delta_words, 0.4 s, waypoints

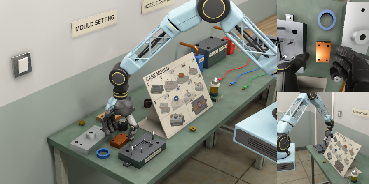R -57 965 1518, 0 100 0, -83 0 56, 78, tips 0 -56 176, 30 46 178, 0 45 178, -30 46 178. Base. Camera 1023, 1 45 89, 100 -2 0

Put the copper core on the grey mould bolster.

R down 1 tipaway 0 close 13t500506500i500497500m500498500r500497500 B500500500
